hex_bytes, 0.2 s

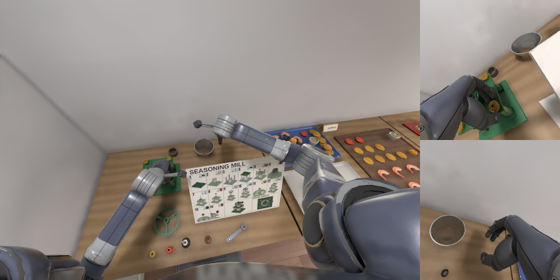R 56 540 431, 0 100 0, 20 0 98, 32, tips 15 23 124, 24 70 125, 6 70 126, -10 40 66, -21 39 60. L -196 622 275, 0 100 1, 20 1 -98, 30, tips 15 -24 124, 24 -69 125, 6 -69 125, -10 -40 66, -21 -39 60. Base. Camera 762, 0 79 62, 100 0 0

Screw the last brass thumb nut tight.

800800800800800800AC18008008008008008008008008008008008008008008007FB80580A7EA804813C388017C28007FA83D800800834800800800800800800800800800800
